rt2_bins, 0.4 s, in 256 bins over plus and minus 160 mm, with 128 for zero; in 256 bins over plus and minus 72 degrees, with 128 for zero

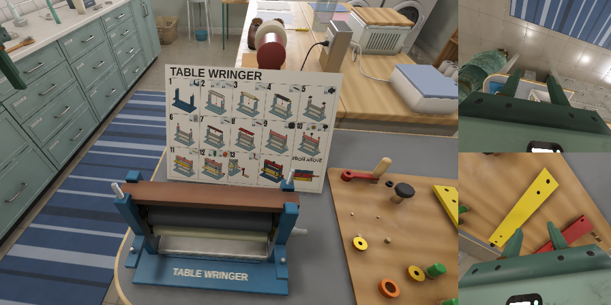R 488 -537 120, -1 0 -100, 82 -58 -1, 50. L 496 463 287, 0 1 -100, 100 5 0, 54. Base. Head 7 45. Camera 179 9 499, 70 8 -71, 12 -99 0

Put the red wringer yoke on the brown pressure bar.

0 106 58 106 128 128 166 139 128 128 128 128 128 128 130 128 128 128 128 128
